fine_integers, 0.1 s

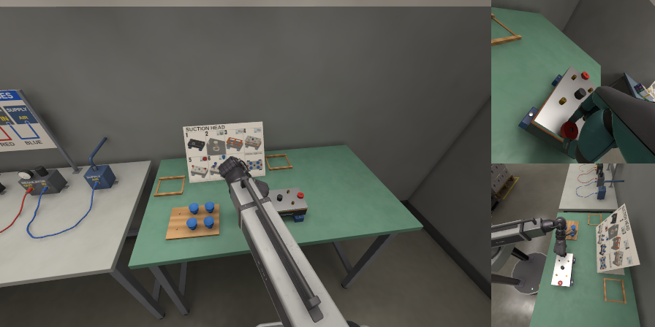R 594 54 948, 1 -1 -100, -3 -100 1, 5, tips 10 27 121, 17 63 122, 7 32 70, -8 28 65, -17 31 56. Base. Camera 39 164 1612, 77 -7 -63, -9 -100 0
59385,5364,94820,31360,-469,91,523,1011,2730,12109,1676,6290,12238,681,3216,7038,-781,2834,6450,-1706,3125,5639,0,0,0

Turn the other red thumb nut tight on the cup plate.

59321,5374,94811,31420,-1293,-29,0,2323,5728,10811,2061,3492,11234,676,3210,7016,-785,2915,6284,-1666,3137,5693,1,2,3
